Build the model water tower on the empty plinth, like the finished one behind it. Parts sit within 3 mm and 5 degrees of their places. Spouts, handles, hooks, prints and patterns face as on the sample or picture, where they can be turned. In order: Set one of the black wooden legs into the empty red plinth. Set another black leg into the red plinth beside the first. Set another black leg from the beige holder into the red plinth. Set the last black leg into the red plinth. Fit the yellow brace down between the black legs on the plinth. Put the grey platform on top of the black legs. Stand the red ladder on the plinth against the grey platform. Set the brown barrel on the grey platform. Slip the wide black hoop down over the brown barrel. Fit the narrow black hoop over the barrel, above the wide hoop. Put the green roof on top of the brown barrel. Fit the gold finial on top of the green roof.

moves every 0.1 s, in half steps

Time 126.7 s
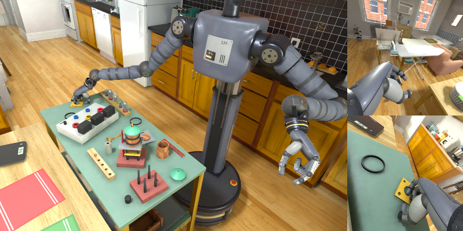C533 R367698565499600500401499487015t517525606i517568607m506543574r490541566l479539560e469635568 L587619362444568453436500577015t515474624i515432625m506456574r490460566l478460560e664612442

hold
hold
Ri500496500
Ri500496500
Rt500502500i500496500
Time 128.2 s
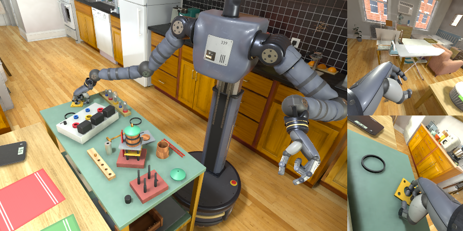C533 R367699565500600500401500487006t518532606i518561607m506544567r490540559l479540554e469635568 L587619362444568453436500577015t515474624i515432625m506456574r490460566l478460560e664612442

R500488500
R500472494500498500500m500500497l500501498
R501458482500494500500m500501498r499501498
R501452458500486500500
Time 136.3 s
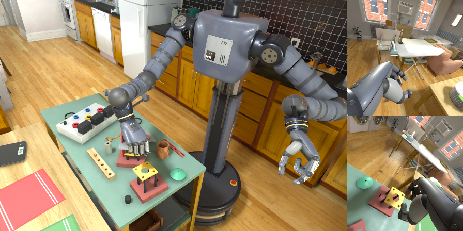C533 R476649413502600499561498421014t517527607i517567608m506543574r490540566l478539559e473622504 L587619362444568453436500577015t515474624i515432625m506456574r490460566l478460560e664612442

R498466500
R500484500
hold
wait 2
Rt501498504i499504506m500500504r500500501
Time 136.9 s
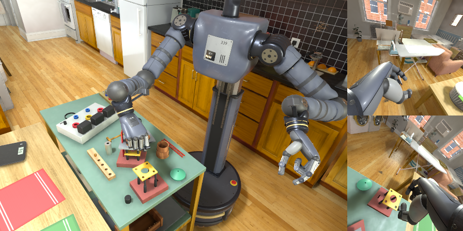C533 R476645413502600499561498421014t517527607i517567608m506543574r490540566l478539559e472620503 L587619362444568453436500577015t515474624i515432625m506456574r490460566l478460560e664612442

Rt501488514i498516515m499504521r500499514l501499504
Rt500475517i500528516m498525542r498511539l501501526
Rt499468512i502532508m498548544r497541553l497524546
Rt499475503i505520501m499556527r496566538l492559539
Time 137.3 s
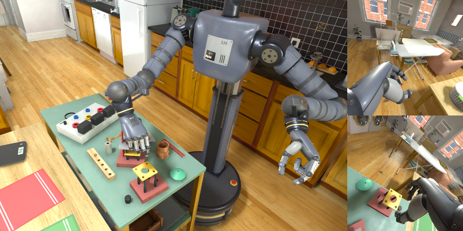C533 R476645413502600499561498421064t517503625i516597625m504566617r488551607l479540588e472620503 L587619362444568453436500577015t515474624i515432625m506456574r490460566l478460560e664612442

Rt498487499i504506500m500539509r499550516l492562516
Rt498494499i503502500m500519501r501525501l497536497
Rr501510498l500513494
Rl500507496
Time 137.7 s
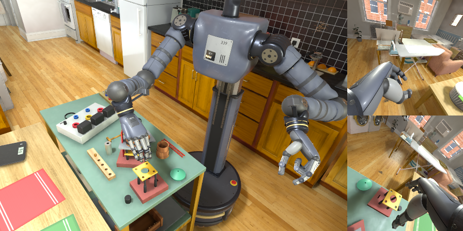C533 R476645413502600499561498421096t515488623i521605624m504606626r488605622l473598606e472620503 L587619362444568453436500577015t515474624i515432625m506456574r490460566l478460560e664612442

R500500500500502500500t500504501i500496501m500497500r500499499l499500500
R500500500500508500500t500508501i500495501m500495500r500495500
R500502500500514500500i500496500r500495500l500498501e491504513
R502504498500526500500m500496499r500495500e483504523
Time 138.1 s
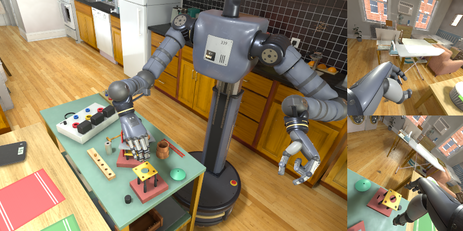C533 R476645412502600499557498418088t515495624i521596627m504602626r488601622l472596607e472621504 L587619362444568453436500577015t515474624i515432625m506456574r490460566l478460560e664612442

R504506496500538500500m500496499e480504529
R506508494500548500500m500496500e486508527
R506508494500552500500e489508523
R508508494500552500500e499512516
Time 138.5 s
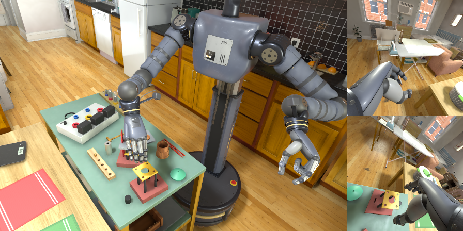C533 R477646411501600499527499404085t515496624i521595627m504597625r488598622l473596606e468622510 L587619362444568453436500577015t515474624i515432625m506456574r490460566l478460560e664612442

R508508494500552500500t500504501i500507498m500499500
R506508494500552500500t500508501i500505499m500498500
R506508492500552500500t500499500i500503498m500501500
R506510492500552500500m500501500
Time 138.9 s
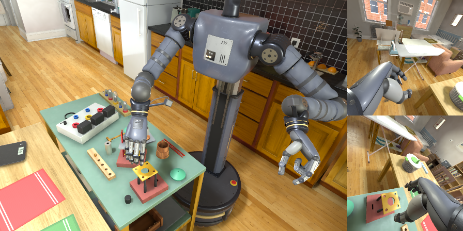C533 R478648410501600499489499401081t515501625i521599626m504596625r488598622l473596606e472626510 L587619362444568453436500577015t515474624i515432625m506456574r490460566l478460560e664612442

R506512494500552502500i500498499
R506514494500552502500
R508514494500554500500
R506516494500554500500
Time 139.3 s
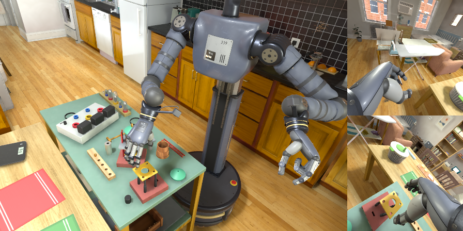C533 R480651409500600498452499412085t515497624i521597625m504597625r488598622l473596606e480629507 L587619362444568453436500577015t515474624i515432625m506456574r490460566l478460560e664612442

R506520492502552502500
R506526492502546502500e530498476
R504530494500540500500e509490481
R500528498500526500500e497490490
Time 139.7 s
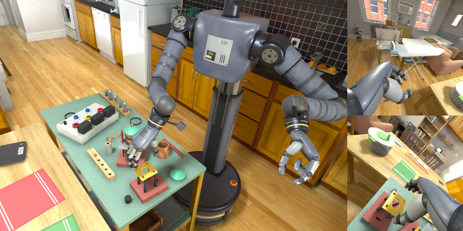C533 R481656407499600499425499434085t515497624i521597625m504597625r488598622l473596606e486629502 L587620362444568453436500577015t515474624i515432625m506456574r490460566l478460560e664612442

R500520500500512500500e494492496
R500512500500504500500e492494498
Re490494499
hold
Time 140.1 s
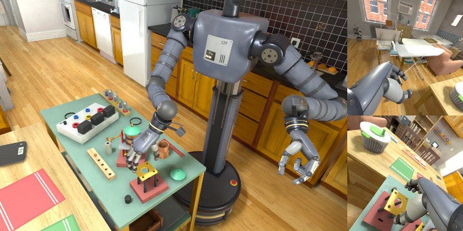C533 R481659407499600499421499438085t515497624i521597625m504597625r488598622l473596606e485627501 L587619362444568453436500577015t515474624i515432625m506456574r490460566l478460560e664612442

hold
hold
R500508500
R502520500
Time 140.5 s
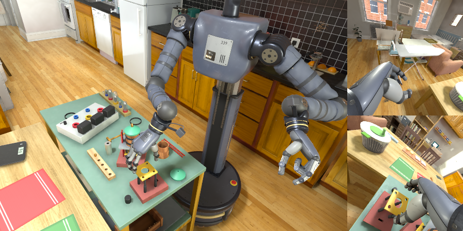C533 R481661407499600499422499438085t515497624i521597625m504597625r488598622l473596606e485627501 L587619362444568453436500577015t515474624i515432625m506456574r490460566l478460560e664612442

R502532500
R502538500
R500534500
R500524500
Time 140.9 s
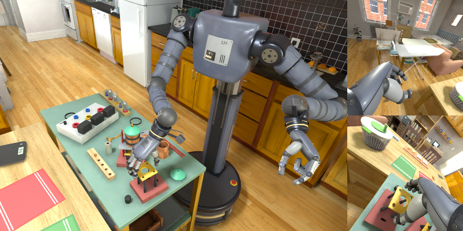C533 R481668407499600499422499438085t515497624i521597625m504597625r488598622l473596606e486629502 L587619362444568453436500577015t515474624i515432625m506456574r490460566l478460560e664612442

R500512500
hold
hold
Rt500504500i500496500m500496500r500496500l500496502
Rt500512500i500489500m500489500r500488500l500495502
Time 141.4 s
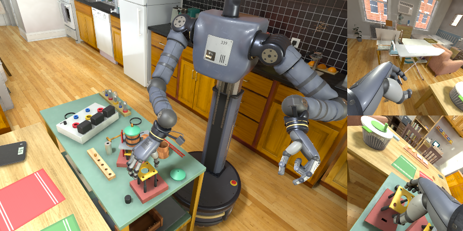C533 R481669407499600499422499438080t515499625i521594625m504595625r488595622l473594607e487629503 L587619362444568453436500577015t515474624i515432625m506456574r490460566l478460560e664612442

Rt500504501i500498501m500499500r500494500l500497501
Rt500501500i500498500m500498500l500497501
Rt500503500i500497500m500496500r500497500l500497501
Rt500501499i500498499m500495500l499499500
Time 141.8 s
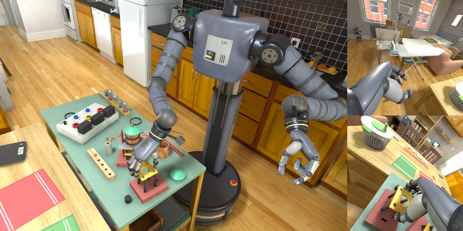C533 R481669407499600499422499438069t515505625i521589626m504589625r488588622l473587610e487629503 L587619362444568453436500577015t515474624i515432625m506456574r490460566l478460560e664612442

Rt500502500i500497500m500495500
Ri501500500m500500499r500496500l499499499
Rt500506500i500498500m500499499l499500499
Rt500510500i500496500m500499500r500499500l499502499
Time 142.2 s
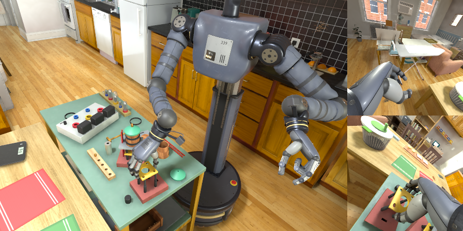C533 R481669407499600499422499438068t516505625i521587625m504587625r487586622l473582611e487629503 L587619362444568453436500577015t515474624i515432625m506456574r490460566l478460560e664612442

Rr500499500l499503498
Rt500510500i500495500m500496500r500498500l499501498
Ri500494500m500495500
Rt499510500
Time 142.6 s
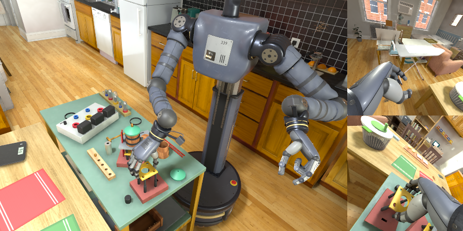C533 R481669407499600499422499438066t516505625i521587625m504587625r487586622l472582610e487629503 L587619362444568453436500577015t515474624i515432625m506456574r490460566l478460560e664612442

Rl500501499
hold
R502494500
R504488500500502500500
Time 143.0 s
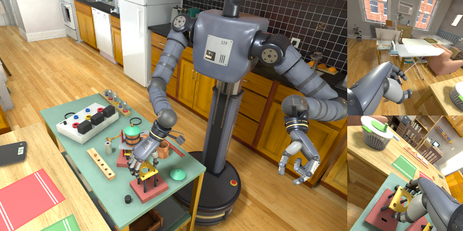C533 R481668407499600499421499438066t516505625i521587625m504587625r487586622l472583609e487629503 L587619362444568453436500577015t515474624i515432625m506456574r490460566l478460560e664612442

R510490499500504500500e496492492
R512494497500506500500e495490490
R508498498e494490492
Re492492496
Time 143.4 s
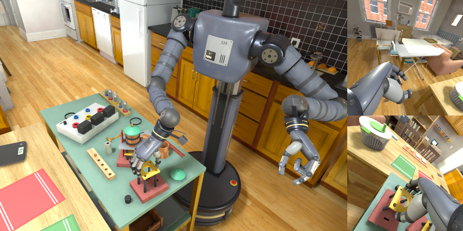C533 R484667407499600499420499441066t516505625i521587625m504587625r487586622l472583609e486628501 L587619362444568453436500577015t515474624i515432625m506456574r490460566l478460560e664612442

hold
hold
hold
hold
R498506500
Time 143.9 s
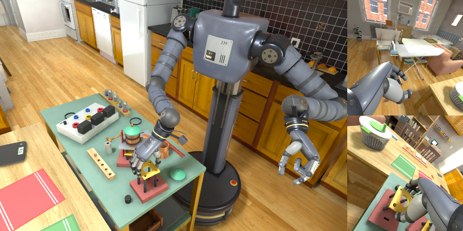C533 R483667407499600499420499441066t516505625i521587625m504587625r487586622l472583609e485627501 L587619362444568453436500577015t515474624i515432625m506456574r490460566l478460560e664612442

R496512500502498502500
R498514500
R500516500
R502526500
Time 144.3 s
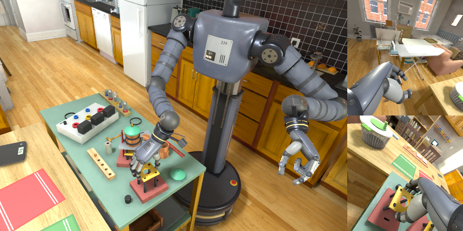C533 R483671407498600500420499440066t516505625i521587625m504587625r487586622l472583609e486627501 L587619362444568453436500577015t515474624i515432625m506456574r490460566l478460560e664612442

R500534500
R500538502e498500502
R500538502e490494501
R498530500e492494500
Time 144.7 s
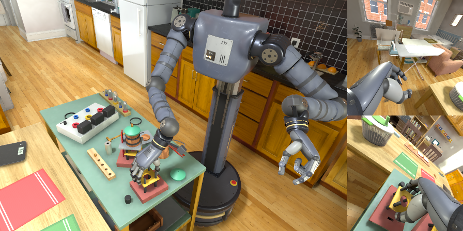C533 R483679407498600500420499440066t515505625i521587625m504587625r487586622l472583609e486627501 L587619362444568453436500577015t515474624i515432625m506456574r490460566l478460560e664612442

R500520500
R500508500
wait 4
Rt500516499i500492500m500495499r500497500
Rt500514500i500493500r500498500
Rt500504500i500498500m500499500r500499500
R500500500t500499500i500501500m500501500r500501500l500501500
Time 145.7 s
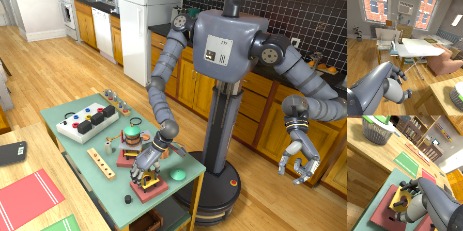C533 R483680407498600500420498440068t516505624i521587625m504587625r487587622l472583609e485627501 L587619362444568453436500577015t515474624i515432625m506456574r490460566l478460560e664612442

Rt500497500i500502500m500502500r500502500l500503500
R500500500t500497500i500504500m500504500r500504500
Rt500496500i500505500m500505500r500505500l500504500
Rt500495500i500507500m500508500r500508500l500510498
hold
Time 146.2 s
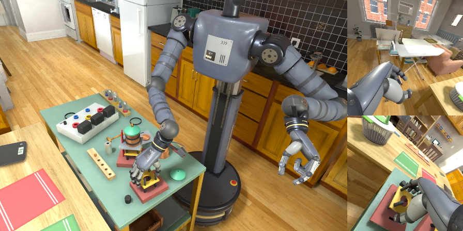C533 R483680407498600500420499440078t515500624i521593625m504593625r487593622l472590609e486627501 L587619362444568453436500577015t515474624i515432625m506456574r490460566l478460560e664612442

Ri500503500m500503500
Rl500503499
hold
hold
R500492500
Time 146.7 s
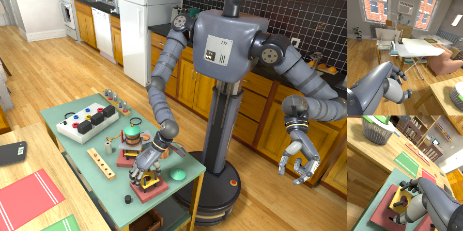C533 R483680407498600500420499440084t515498624i521596625m504596625r487596622l472597606e485627501 L587619362444568453436500577015t515474624i515432625m506456574r490460566l478460560e664612442

R500480500
R500466500
R500454500
R500446500
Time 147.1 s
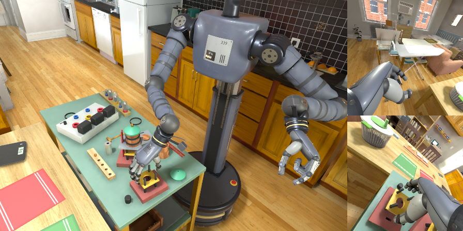C533 R483672407498600500420498440084t515498624i521596625m504596625r487596622l472597606e484626501 L587619362444568453436500577015t515474624i515432625m506456574r490460566l478460560e664612442

R502444502
R502456502
R500472500
R500488500
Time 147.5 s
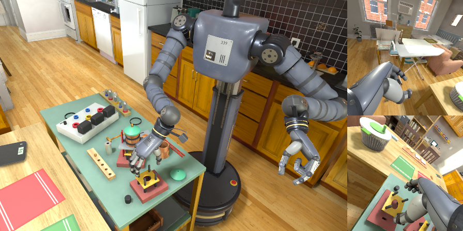C533 R483664407498600500420498440084t515498624i521596625m504596625r487596622l472597606e482625500 L587619362444568453436500577015t515474624i515432625m506456574r490460566l478460560e664612442

hold
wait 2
R500500500t500495499i500506498m500502499r500501500
Rt498484496i500517493m500512496r500507498l500503499
Rt499475490i500522489m500519492r500518493l500507496
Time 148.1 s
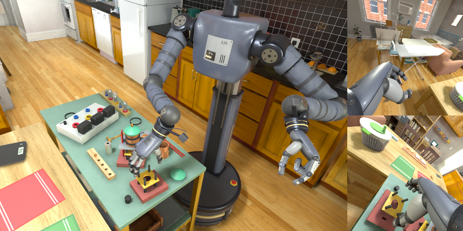C533 R483664407498600500420499440096t514487622i521607621m504604623r487601621l472598606e482625500 L587619362444568453436500577015t515474624i515432625m506456574r490460566l478460560e664612442

Rt502474486i500526484m500527487r501523490l498520486
Rt499482487i500518488r501523488l498522483
Rt499490491m500513492l497521482
Rt500495495m500507495r500510493
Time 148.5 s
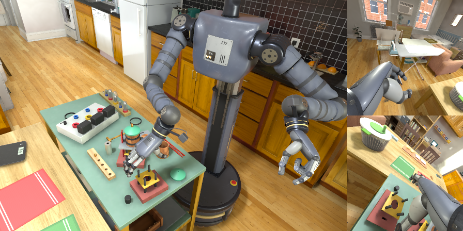C533 R483664407498600500420498440096t514464608i521629608m504628610r488626608l470620589e482625500 L587619362444568453436500577015t515474624i515432625m506456574r490460566l478460560e664612442

Rt501498497i500501499l499506493
R502498502t501504503i500496503m500496504r500495504l502494506
R504492508t500512510i500489510m500488510r500488510l502489511
R509486521500496500500t500512509i500489509m500488509r500488509l501488510
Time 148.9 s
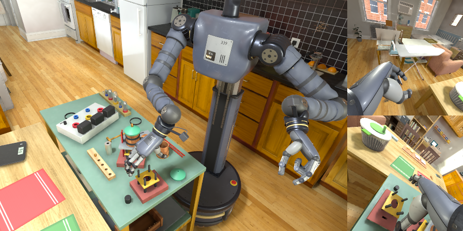C533 R484663408498600500420498440096t515471613i521623614m504622616r488621613l472614595e482625500 L587619362444568453436500577015t515474624i515432625m506456574r490460566l478460560e664612442

R516476539500492500500t500510507i500488509m500487509r500488508l500495504e476510531
R522466559500486500500t500506503i500488507m500489507r500494504l500496503e467514544
R531462584500478498500t500504502i500494503m500495503r500495503l500497502e460520562
R536466602500468498500t500504502i500495503m500496502r500496502e455522579
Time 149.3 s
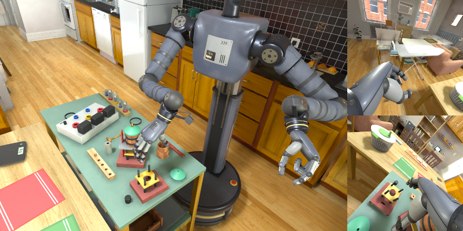C533 R490655425498600499431498427096t515480619i521611621m504611623r488612619l472607600e473629514 L587619362444568453436500577015t515474624i515432625m506456574r490460566l478460560e664612442

R537474614502460500500t500505503e450518591
R535482620502456500500t500502501i500498501m500498501e450510599
R533492624502452498500t500509502i500492502m500495501e449502609
R529500624502450498500t500502501i500499501m501500500e449492619
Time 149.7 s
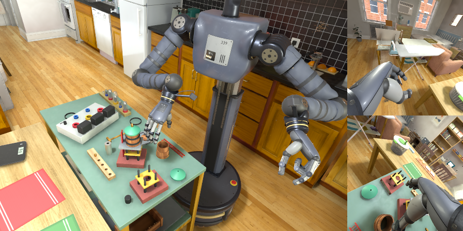C533 R496653447498600499456498410096t515487621i521605623m504607624r488610620l472607600e465630530 L587619362444568453436500577015t515474624i515432625m506456574r490460566l478460560e664612442

R517510621502446498500t500510503i500496502m500498501e446476629
R503520614502444498500t500516503i500492502m500496500e446458637
R486530603502442498500t500497500i500502499m500501500e447436641
R470540594502442498500t500491498e454416635
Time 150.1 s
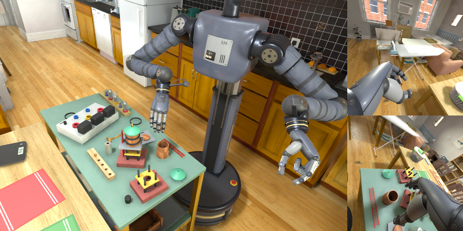C533 R495657471499600499495499400096t515492624i521604624m504606624r488610620l472607600e453622558 L587619362444568453436500577015t515474624i515432625m506456574r490460566l478460560e664612442

R453552581502442498500e459402618
R438560568502444498500
R425564554500448498500
R421568541500454498500
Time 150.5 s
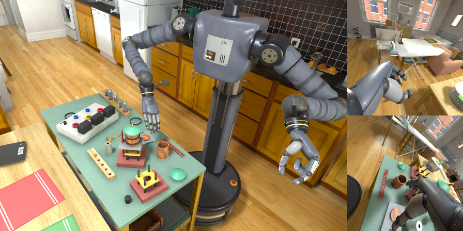C533 R482670484500600500535500406096t515485622i521608623m504609624r488610620l472607600e446603578 L587619362444568453436500577015t515474624i515432625m506456574r490460566l478460560e664612442

R436570528498466500500
R457568517498478500500
R477554509500488500500
R492536504
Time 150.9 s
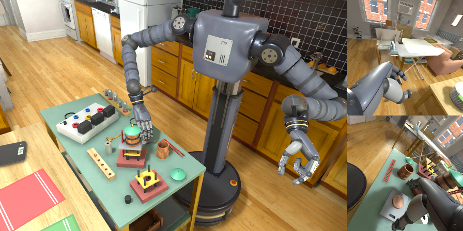C533 R474683487500600500548500412096t515485622i521608623m504609624r488610620l472607600e445601578 L587619362444568453436500577015t515474624i515432625m506456574r490460566l478460560e664612442

R500518502
hold
R500500500
R500500500
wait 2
R500508500
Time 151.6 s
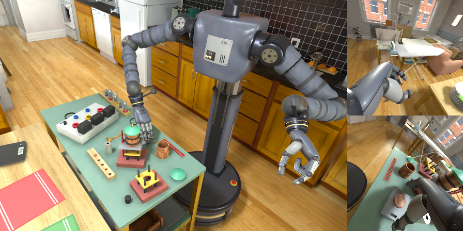C533 R474685487500600500548500412096t515485622i521608623m504609624r488610620l472607600e446603577 L587619362444568453436500577015t515474624i515432625m506456574r490460566l478460560e664612442

R500520500
R498532502500498500500
R498538502
R498534502
